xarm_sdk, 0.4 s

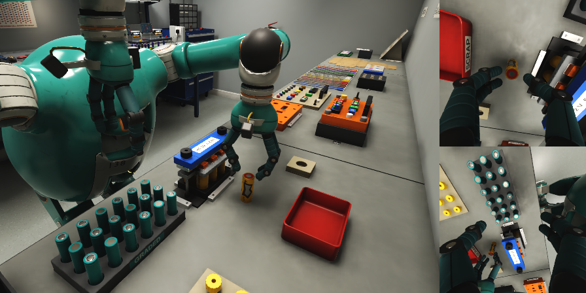R 342 -172 191, 0 1 -100, -97 26 0, 92, tips 0 -55 146, 12 54 146, -12 54 146. L 502 10 86, 1 0 -100, -98 -20 -1, 35, tips 0 27 145, 12 -26 147, -12 -25 146. Base. Camera 680 -427 383, -44 76 -47, 86 52 4
right.set_servo_cartesian([342.2, -171.5, 190.8, 179.9, 0.5, -104.9])
right.set_gripper_position(618)
right.move_thumb(0.0, -54.8, 145.7)
right.move_index(11.5, 54.1, 146.4)
right.move_middle(-11.5, 53.7, 146.5)
left.set_servo_cartesian([502.3, 10.4, 85.5, -179.7, -0.2, -78.3])
left.set_gripper_position(236)
left.move_thumb(0.0, 26.7, 145.5)
left.move_index(11.5, -25.6, 146.8)
left.move_middle(-11.5, -25.4, 146.4)
base.move(0.0, 0.0, 0.0)

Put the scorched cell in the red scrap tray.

right.set_gripper_position(621)
right.move_thumb(0.0, -55.0, 145.4)
right.move_index(11.5, 54.5, 146.2)
right.move_middle(-11.5, 54.1, 146.4)
left.set_servo_cartesian([502.4, 10.5, 74.4, -179.7, -0.2, -78.3])
left.set_gripper_position(238)
left.move_thumb(0.0, 27.1, 145.5)
left.move_index(11.5, -26.5, 146.8)
left.move_middle(-11.5, -26.0, 146.3)
base.move(-0.2, 0.2, 0.0)
